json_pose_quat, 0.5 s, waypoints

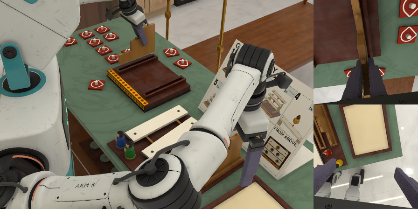R 507 -176 331, 0 0 -100, 0 -100 0, 128. L 465 661 144, 32 12 -94, -38 93 -1, 12. Base. Camera 205 -691 981, 17 74 -65, 97 -23 0
{"right": {"position": [0.507, -0.176, 0.331], "rotation": [0.000, -1.000, 0.000, 0.000], "gripper": 0.128}, "left": {"position": [0.465, 0.661, 0.144], "rotation": [0.170, -0.191, 0.966, 0.029], "gripper": 0.012}, "base": [0.000, 0.000, 0.000]}

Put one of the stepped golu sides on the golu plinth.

{"left": {"position": [0.464, 0.664, 0.145], "rotation": [0.170, -0.191, 0.966, 0.031], "gripper": 0.000}}
